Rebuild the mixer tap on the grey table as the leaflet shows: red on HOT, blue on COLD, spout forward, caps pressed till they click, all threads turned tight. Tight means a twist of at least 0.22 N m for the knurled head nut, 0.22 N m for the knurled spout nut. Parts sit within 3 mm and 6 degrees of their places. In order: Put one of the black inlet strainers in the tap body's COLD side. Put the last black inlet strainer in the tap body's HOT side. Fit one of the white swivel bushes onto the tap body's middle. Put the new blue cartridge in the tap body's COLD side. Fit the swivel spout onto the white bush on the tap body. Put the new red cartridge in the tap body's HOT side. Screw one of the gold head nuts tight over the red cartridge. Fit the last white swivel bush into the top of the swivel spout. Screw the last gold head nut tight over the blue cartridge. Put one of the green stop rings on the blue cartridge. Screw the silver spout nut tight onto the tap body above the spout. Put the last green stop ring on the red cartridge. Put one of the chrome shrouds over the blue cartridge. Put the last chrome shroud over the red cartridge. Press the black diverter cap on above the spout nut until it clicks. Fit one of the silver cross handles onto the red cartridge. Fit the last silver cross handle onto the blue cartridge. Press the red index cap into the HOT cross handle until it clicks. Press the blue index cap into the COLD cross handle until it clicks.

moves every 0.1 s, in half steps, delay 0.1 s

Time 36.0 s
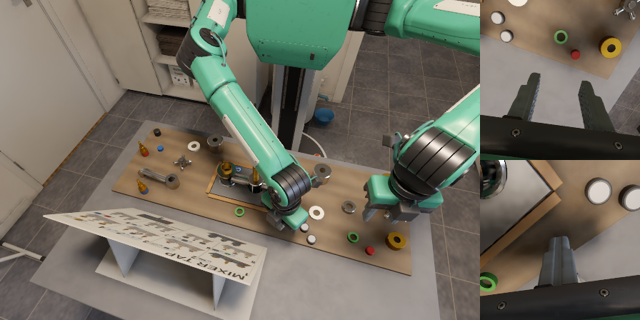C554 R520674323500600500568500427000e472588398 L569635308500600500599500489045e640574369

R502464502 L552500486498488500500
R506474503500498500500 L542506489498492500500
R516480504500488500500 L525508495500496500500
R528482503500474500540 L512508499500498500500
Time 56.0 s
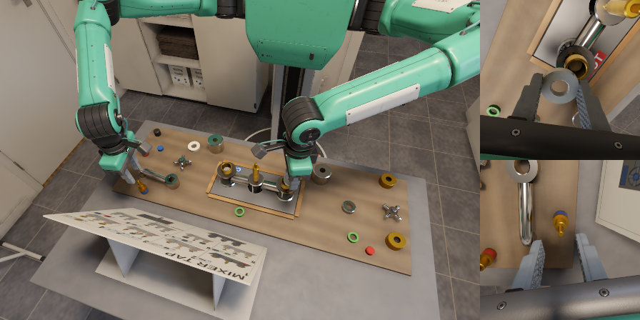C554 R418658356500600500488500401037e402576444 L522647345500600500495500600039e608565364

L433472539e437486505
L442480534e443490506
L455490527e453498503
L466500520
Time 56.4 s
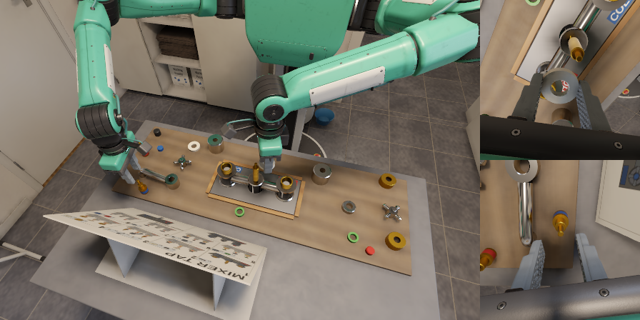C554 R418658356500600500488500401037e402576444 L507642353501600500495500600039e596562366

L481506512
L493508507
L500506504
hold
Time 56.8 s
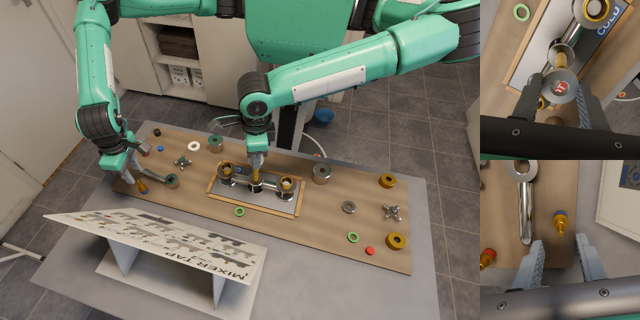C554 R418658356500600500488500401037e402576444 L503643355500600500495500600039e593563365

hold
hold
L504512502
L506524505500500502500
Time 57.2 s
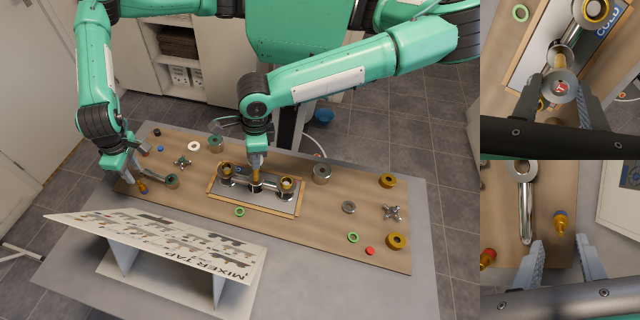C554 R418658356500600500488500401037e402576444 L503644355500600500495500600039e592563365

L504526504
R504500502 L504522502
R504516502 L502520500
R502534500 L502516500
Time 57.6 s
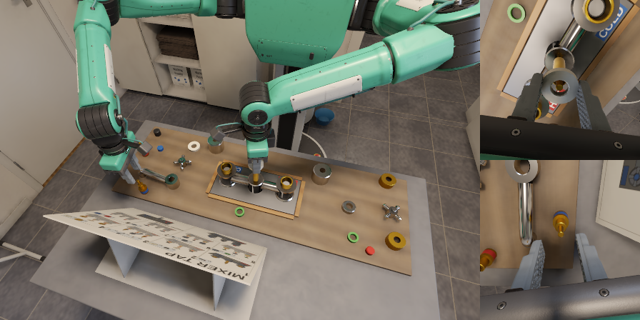C554 R418659356500600500488500401037e402577444 L503650356500600500495500600039e592566364

R502548500 L502516502
R502550500 L502516502
R504544502 L504520502
R504534502 L504524500
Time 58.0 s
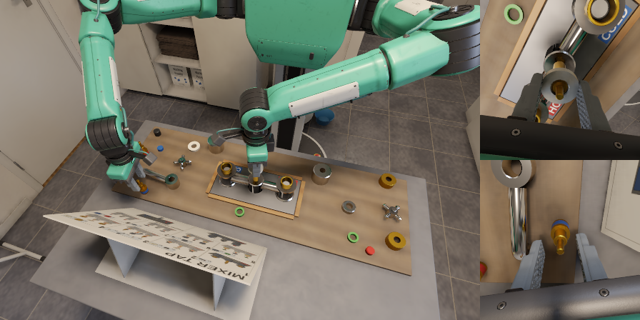C554 R418670355500600501488501401037e402582442 L503654356499600500495500600039e592569364

R502520502 L502530500
R502510500498502500463 L502532502
L504530502
R502498502500500500500 L504528502
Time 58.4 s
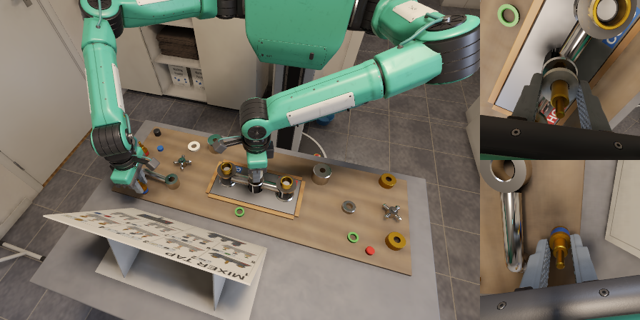C554 R418674355500600500487500401015e402584441 L503662356500600500495500600039e591572363

L502522502
L502516500
L502510500
L504506502e492500501
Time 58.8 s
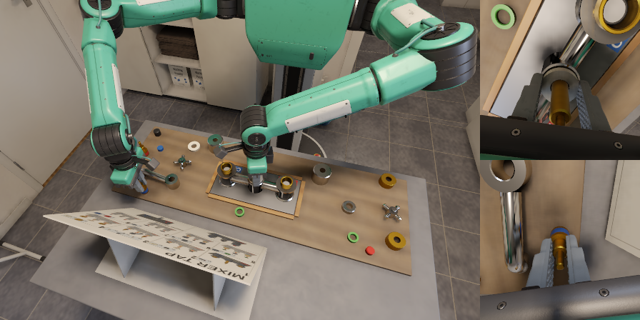C554 R418674355500600500487500401015e402584441 L503666356499600500495500600039e590575362

Le492500501
hold
hold
L502498500500500500515
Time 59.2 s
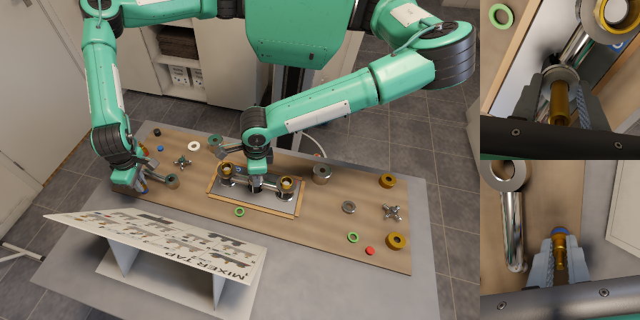C554 R418674355500600500487500401015e402584441 L503666356500600500496500600039e589574362

hold
hold
hold
R504496502 L504496502
R504486502 L504486502
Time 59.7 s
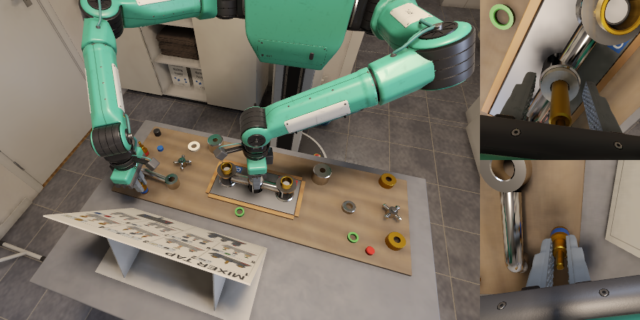C554 R418674355500600500487500401015e402584441 L503666356500600500496500600054e589574362

R508474503 L504474500
R528458505e509474495 L506452499
R552446506500502500500e511468495 L515434496498498500500
R576444509500504500500e515468488 L536430486500496500500
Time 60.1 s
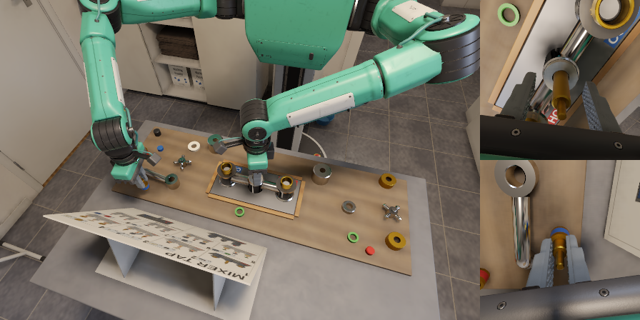C554 R423666356500600500487500401015e402579442 L504657355500600499495501600054e592569363

R591450512500506500500 L555438476500494500500
R599454511500508500500 L574458466500490500500
R601460511500510500500 L589478460500486500510
R603466512500510500500 L594494456500486500500
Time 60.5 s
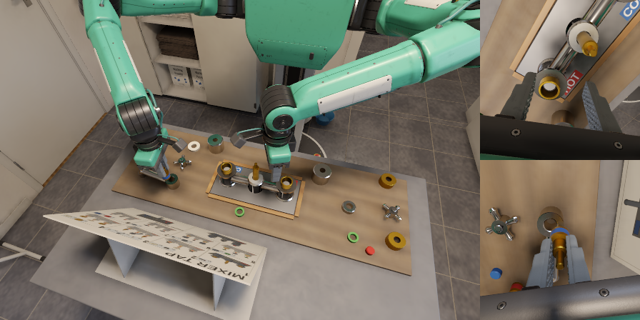C554 R444656359500600500481500402015e406572439 L519647348500600499487501599064e608564364

R605468512500510500500e536472468 L596502454500486500500e574504506
R603470514500510500500e540472464 L596508456500486500500e570506508
R599474513500510500500e540476464 L593514458500484500500e568514508
R591480512500508498500e540482466 L591520458500484500500e563520509
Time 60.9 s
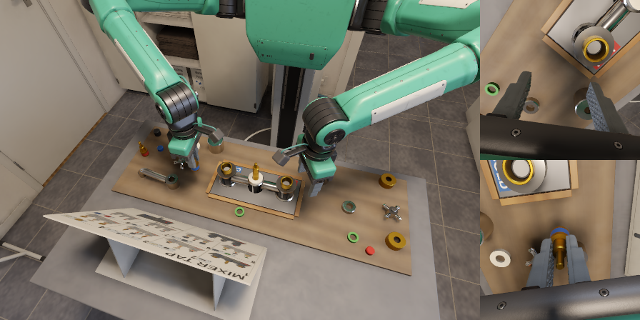C554 R469650362500600500472500404015e414565433 L543650336499600499475500597064e625566366

R581486511 L592522456500486498500e561520511
R563492509500502500500 L591522458500486498500e555522510
R547498507 L589524458500484500500e553522512
R531506508 L589528458500484500500
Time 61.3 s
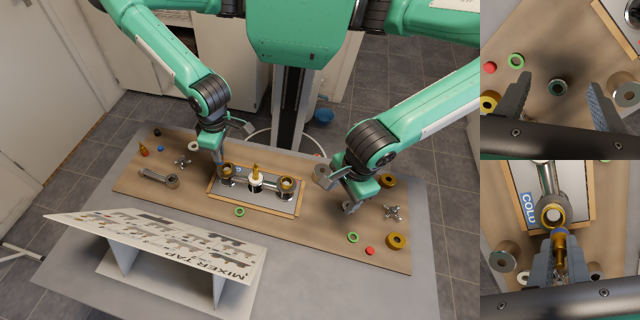C554 R481649363499600500470500404015e422562427 L561655327499600500465500594064e640570370

R515508506 L587528460498486500500
R504504502 L585528461498488498500e545538511
L583528463500488498500e541546509
L576528466500492500500
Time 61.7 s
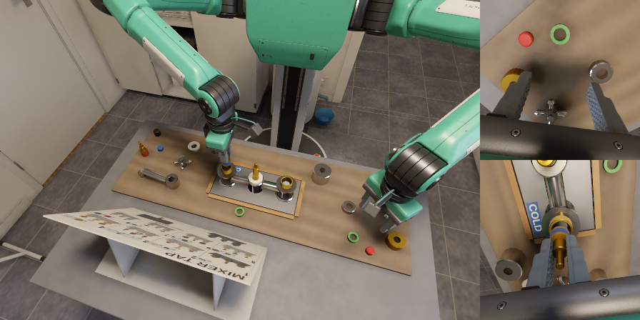C554 R484650364500600500471500404015e423562426 L580661318500600500456500590064e651578373

L564526471498494500500
L549522477
L536516482
L523510491
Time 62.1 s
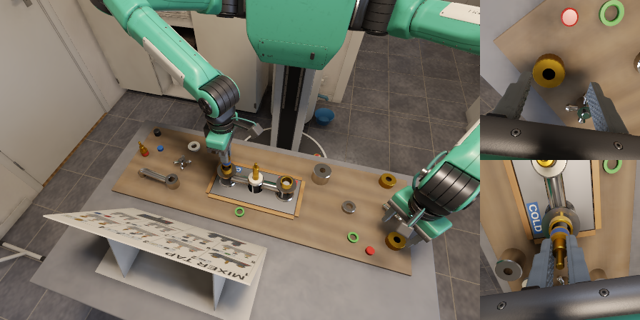C554 R484650364500600500471500404015e423562426 L592667312500600499453500588064e656582375

L515506496500500500500
hold
hold
hold
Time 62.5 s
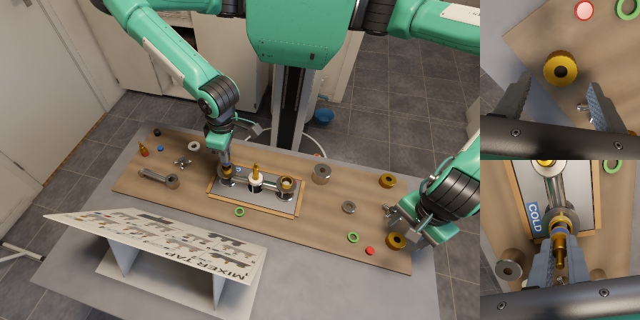C554 R484650363500600500471500404015e423562426 L594668311500600499453500588064e656583375

hold
hold
R496498504 L496496504
hold
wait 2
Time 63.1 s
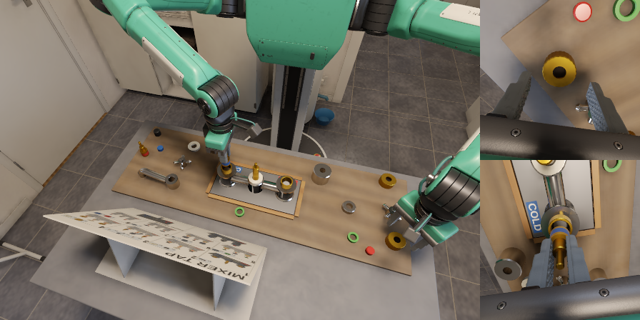C554 R483650364500600500471500404015e422562426 L594668311500600499453500588064e656583375

R500508502
R500516502
R498518502
R498514504
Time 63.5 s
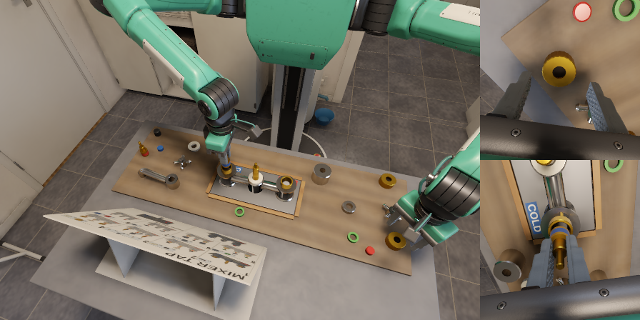C554 R483653363500600500471500404015e422564425 L594668311500600499453500588064e656583375

R500512504
R500512504
R498512502
R498510502
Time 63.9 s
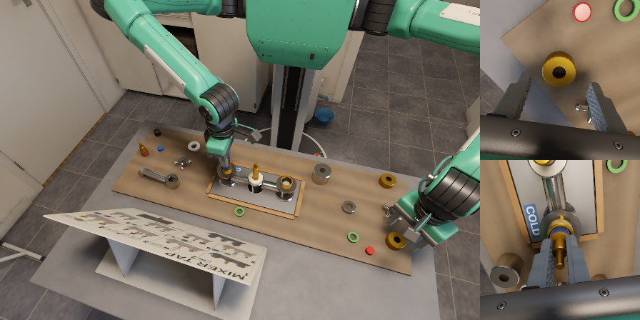C554 R483656364500600500471500404015e422566425 L594668311500600499453500588064e656583375

R500506502
R500504504
hold
hold
